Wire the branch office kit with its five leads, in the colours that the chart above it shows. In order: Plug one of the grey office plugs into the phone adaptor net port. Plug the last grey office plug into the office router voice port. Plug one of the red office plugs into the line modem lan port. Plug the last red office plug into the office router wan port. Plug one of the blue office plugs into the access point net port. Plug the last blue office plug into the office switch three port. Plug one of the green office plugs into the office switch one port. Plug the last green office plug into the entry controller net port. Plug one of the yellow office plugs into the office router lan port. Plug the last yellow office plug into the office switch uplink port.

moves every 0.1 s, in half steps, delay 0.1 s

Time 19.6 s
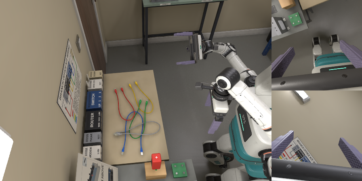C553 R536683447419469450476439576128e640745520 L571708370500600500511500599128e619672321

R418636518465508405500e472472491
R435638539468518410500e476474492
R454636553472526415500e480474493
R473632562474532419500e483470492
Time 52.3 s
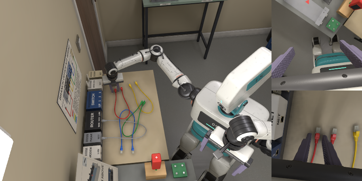C553 R451794478498599514598500517013e521728500 L570708323500600500427500569128e637672331

hold
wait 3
R500490500
R499474494502498501500
R500450477510490503500
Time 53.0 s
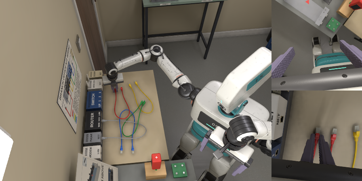C553 R451793478498599514598500518012e521728500 L570708323500600500427500569128e637672331

R502432461522484504500e475498481
R502428448528480506500e465498473
R502432441531476509500e453516466
R502442438527476508500e452518464
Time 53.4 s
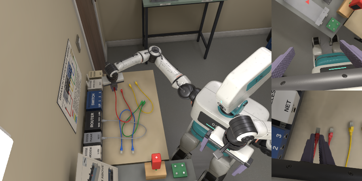C553 R451778468490595530595500531012e513729494 L570708323500600500427500569128e637672331

R502458438518476506500e466496466
R503470437511476506500e485464473
R503474427506470505500e500424470
R503478404502460501500e510396457
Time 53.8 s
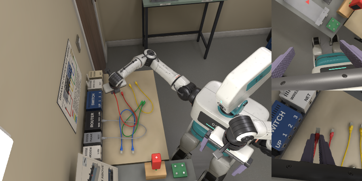C553 R452769454479589539588500548012e509721487 L570708323500600500427500569128e637672331

R505482385498454499500e507408448
R505482378497454500500
R504484380496452499500
R503488381497452498500
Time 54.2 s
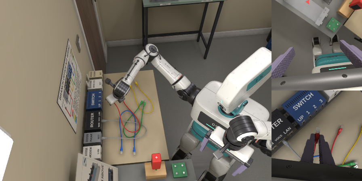C553 R453765430466589531567499574012e509705475 L570708323500600500427500569128e637672331

R501494380495452496500
R498502380494452495500e481484445
R496508381493452492500e477494445
R494512382494452491500e478496440
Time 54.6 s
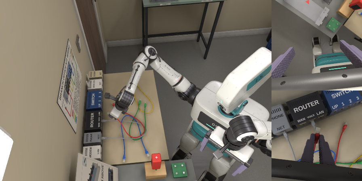C553 R453764404461591516536499593012e505700461 L570708323500600500427500569128e637672331

R496512381496454492500
R496512381496454492500
R494516387496454492500
R492526398498458493500
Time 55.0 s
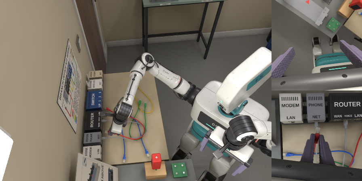C553 R452768378465594502502499600012e500700445 L570708323500600500427500569128e637672331

R491540420499468494500
R490560454498482496500
R491564483
R494550498
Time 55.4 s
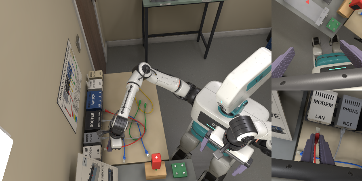C553 R451779363469595495482499598012e497704437 L570708323500600500427500569128e637672331

R499528502
R500512500
hold
hold
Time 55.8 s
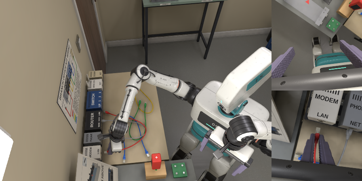C553 R451784363469595494482500598012e496706437 L570708323500600500427500569128e637672331

hold
hold
R497500500
R487504500500498503500
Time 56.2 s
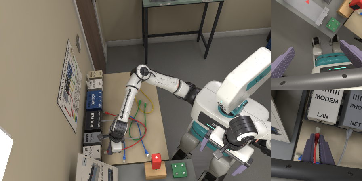C553 R450784363469595494482500598012e496706437 L570708323500600500427500569128e637672331

R477508500
R477506500499500502500
R481502498
R488504499
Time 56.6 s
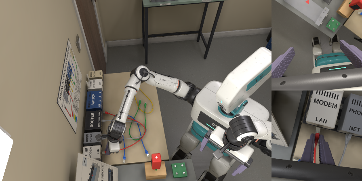C553 R446785363468594494481500598012e495707436 L570708323500600500427500569128e637672331

R493508500
R494512501
R495512504
R494506508500502500500
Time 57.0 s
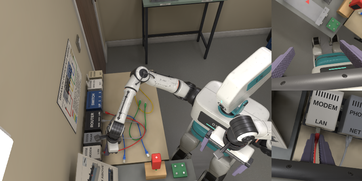C553 R446787363468594494481500598012e495708436 L570708323500600500427500569128e637672331

R493502515501504498500
R491498511502510491500
R492494504505514484500
R488494499505514484500
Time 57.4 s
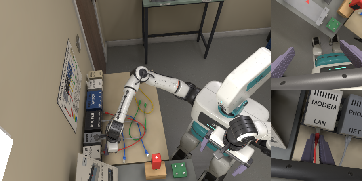C553 R445786363473596495484501599012e494709433 L570708323500600500427500569128e637672331

R485494496503514487500
R488496496
hold
hold
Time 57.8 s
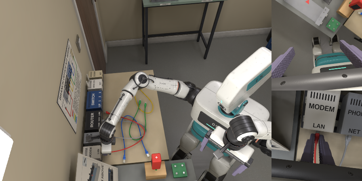C553 R444786363481598498492500600012e494710428 L570708323500600500427500569128e637672331

R481498498500500500500
R471498498
R467500497498502509500
R467504497497502518500
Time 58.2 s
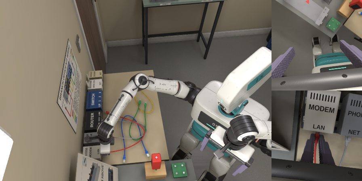C553 R443785363484599499492500600012e494712426 L570708323500600500427500569128e637672331

R473500499498500509500
R474498501500500497500
R483498499
R492500501
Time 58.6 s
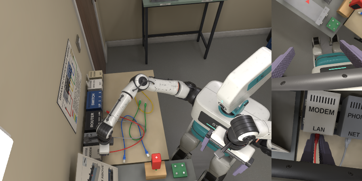C553 R443785363485599499492499600012e494712425 L570708323500600500427500569128e637672331

R497500500
R502498501
R502498501500500500500
hold
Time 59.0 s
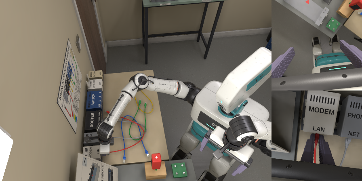C553 R443786363482598499492500600012e494711427 L569708323500600500427500569128e637672331

hold
hold
hold
R500498500500500500510
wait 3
